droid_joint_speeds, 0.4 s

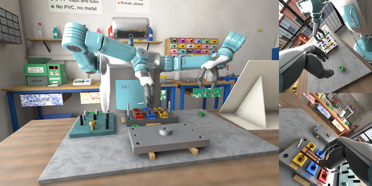R joints 122 7 -100 120 69 -88 116, 422 31 971, 2 3 -100, 100 -2 2, 22, tips 15 29 124, 23 66 125, 6 66 125. L joints 106 75 -77 105 126 -84 -51, 429 306 1035, 0 -1 -100, -8 100 -1, 41, tips 15 -18 124, 23 -74 126, 7 -74 125. Torso joints 232. Base. Camera 1033 -118 1136, -96 18 -19, 18 98 0

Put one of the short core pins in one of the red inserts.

[0.15, 0.35, 0.04, 0.25, 0.41, -0.43, 0.57, 0.73, 0.000, 0.000, 0.000, 0.000, 0.000, 0.000, 0.000, 0.000, 0.000, 0.01, 0.00, 0.01, 0.00, 0.01, -0.01, 0.01, 0.57, 0.000, 0.000, 0.000, 0.000, 0.000, 0.000, 0.000, 0.000, 0.000, -0.005, 0.000, 0.000, 0.000]
